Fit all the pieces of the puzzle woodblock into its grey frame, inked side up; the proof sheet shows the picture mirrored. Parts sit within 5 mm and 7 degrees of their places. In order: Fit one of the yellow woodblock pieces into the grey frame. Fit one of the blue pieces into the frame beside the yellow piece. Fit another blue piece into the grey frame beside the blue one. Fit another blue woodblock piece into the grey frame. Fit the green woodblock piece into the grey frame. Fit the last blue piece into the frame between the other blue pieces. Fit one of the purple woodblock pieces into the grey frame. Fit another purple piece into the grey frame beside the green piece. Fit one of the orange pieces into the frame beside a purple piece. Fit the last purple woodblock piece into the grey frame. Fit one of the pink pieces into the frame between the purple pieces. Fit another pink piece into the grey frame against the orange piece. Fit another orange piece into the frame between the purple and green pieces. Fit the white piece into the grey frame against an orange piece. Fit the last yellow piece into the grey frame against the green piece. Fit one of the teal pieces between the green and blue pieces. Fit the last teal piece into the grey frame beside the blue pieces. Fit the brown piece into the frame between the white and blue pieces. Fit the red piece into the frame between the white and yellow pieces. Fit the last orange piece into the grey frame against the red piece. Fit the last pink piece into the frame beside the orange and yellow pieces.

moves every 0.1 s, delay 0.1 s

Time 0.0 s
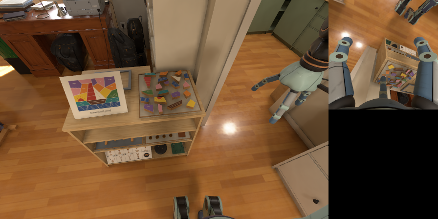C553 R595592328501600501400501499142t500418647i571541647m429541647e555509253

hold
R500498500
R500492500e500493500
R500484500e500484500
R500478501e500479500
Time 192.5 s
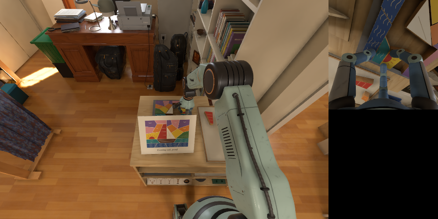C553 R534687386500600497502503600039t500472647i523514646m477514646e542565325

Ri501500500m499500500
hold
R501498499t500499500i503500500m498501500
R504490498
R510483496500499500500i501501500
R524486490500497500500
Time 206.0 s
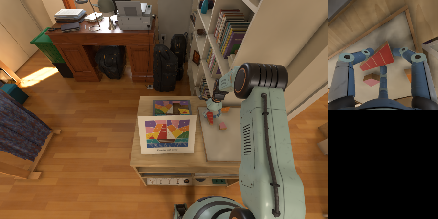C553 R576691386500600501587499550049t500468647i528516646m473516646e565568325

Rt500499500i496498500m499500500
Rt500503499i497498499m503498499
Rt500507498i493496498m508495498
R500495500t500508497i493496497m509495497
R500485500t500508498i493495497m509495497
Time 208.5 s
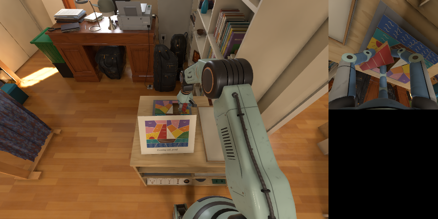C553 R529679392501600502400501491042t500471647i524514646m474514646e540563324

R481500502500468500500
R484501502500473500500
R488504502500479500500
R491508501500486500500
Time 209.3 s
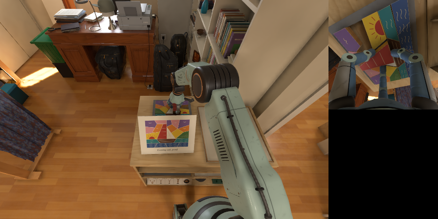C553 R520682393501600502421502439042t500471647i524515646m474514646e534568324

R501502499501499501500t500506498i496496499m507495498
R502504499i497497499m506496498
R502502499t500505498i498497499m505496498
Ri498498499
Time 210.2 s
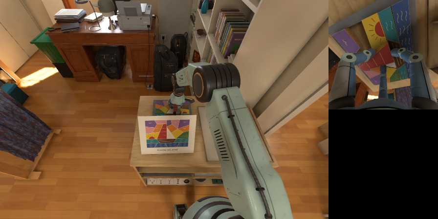C553 R520683393500600503421502438043t500471647i525514646m474515647e534568324

R499502500
R500504500
R500505500
R500504500
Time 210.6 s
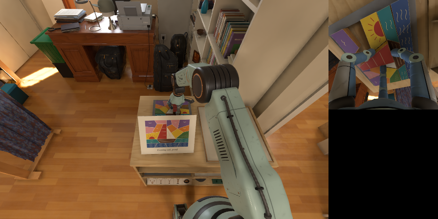C553 R520684393500600502421501439043t500471647i525515646m474515647e534569325

R500504500
R500503500
R500502500
R500502500
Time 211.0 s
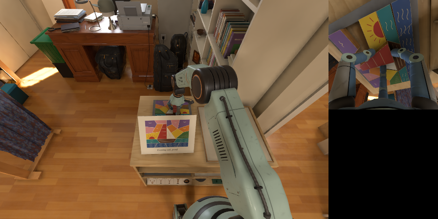C553 R520686393500600502421501439043t500471647i525515646m474515647e534570325

hold
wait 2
Rt500502499i499499500m502498499
Rt500501500i499500500m501500500
Rt500498500i502501500m498501500
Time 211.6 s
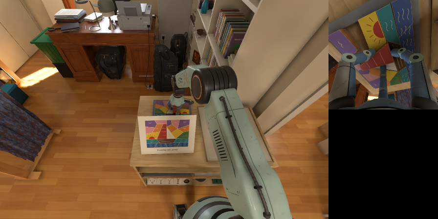C553 R520687393500600502421501439043t500470647i525515646m474515647e534570325

Rt500496500i503502500m497502500
Rt500497500
Ri502501500
hold
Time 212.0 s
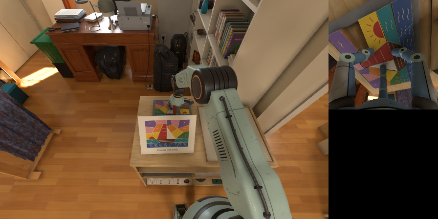C553 R520687393500600502421501439049t500467647i527516646m472516647e534570325

Ri501500500
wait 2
R503492501500503500500t500499500
R506484501500508500500
R513485501500517500500i501500500
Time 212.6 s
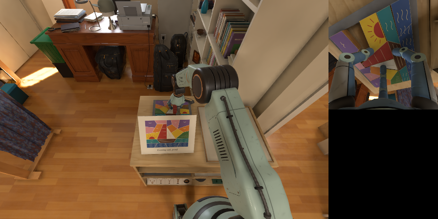C553 R521684393500600502419501442051t500466647i528516646m471517647e534570325

R521491501500525501500
R528496502500532501500
R533499503499536500500
R536500503499539500500
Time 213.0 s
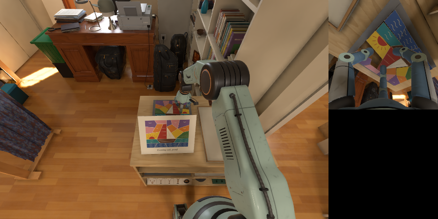C553 R531681394500600502402500479052t500466647i529516646m471517647e539565324

R538500503500540500500
R541500503500539500500
R544500504500540500500
R547500504500540500500
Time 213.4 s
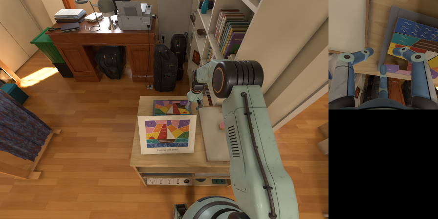C553 R548681395500600501408499539052t500466647i529516646m471517647e548565325

R551500504500539500500
R555500504499538500500
R557500505499536500500
R556500505500531500500
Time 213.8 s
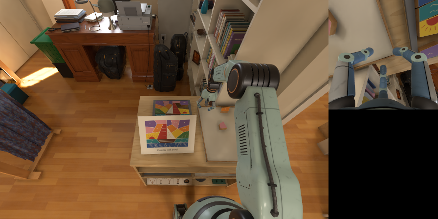C553 R571681396499600501445499584052t500466647i529516646m471517647e560568326

R555501504500526499500
R551500504500521499500
R547500504500516500500
R539501504500511500500
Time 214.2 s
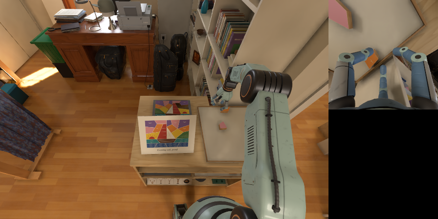C553 R595680398500600501480499598052t500466647i529516646m471517647e573574326

R531503503500507499500
R521508502
R511511501501501500500
R504508500501501500500
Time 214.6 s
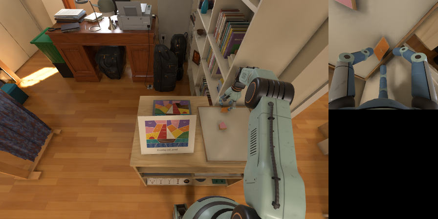C553 R607683399500600500488500599052t500466647i529516646m471517647e580582325

hold
R500500500
hold
R500501500t500499500i501501500m499501500
R501504500
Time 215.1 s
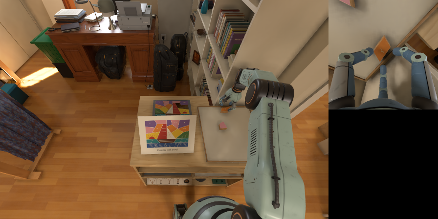C553 R607684399500600501489499599052t500466647i529516646m471517647e581583325

R501508499
R501511499
R500512500
R500510500
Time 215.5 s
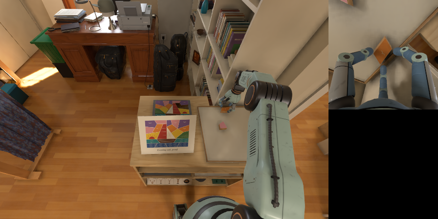C553 R608688399500600501489499599054t500465647i530517646m470518647e581585326

R500507500
hold
R500501500
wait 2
Rt500506500i496498500m505497500
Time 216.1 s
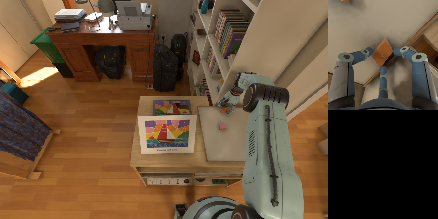C553 R608690399500600501489499599054t500465647i530517646m470518647e581588326

hold
Rt500506500i496498500
Rt500501500i496498500m505497500
Rt500504498i497498499m503497498
Rt500507497i494496498m507495497
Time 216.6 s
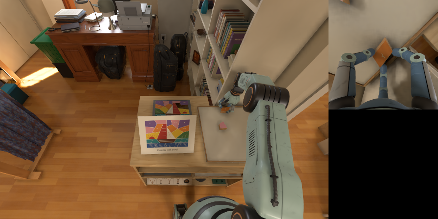C553 R608690399500600501489499599046t500469647i527516647m474516647e581588326

R500498500t500509497i493495497m507495497
R500490500
R498481500500501500500t500509498i496494498m503495499
R487475498500506500500t500508498i499495499m501494499
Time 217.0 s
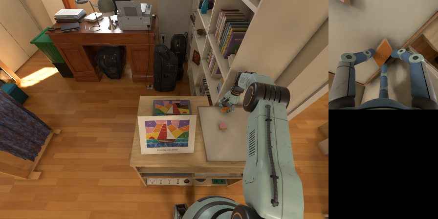C553 R608689399500600501489499599039t500470646i522515645m479515645e581586326

R473476495499511500500i500494499
R457484494499518500500
R445494494499524501500
R440499496499526501500
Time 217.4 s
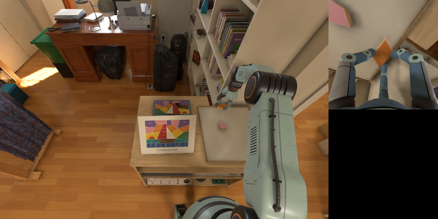C553 R596680397500600501506499600038t500470647i522514645m480514645e575574325

R439500498499527501500i500495499m499494499
R439500500499527501500
R439500502499527501500
R441499506499526501500i501495500m499494499
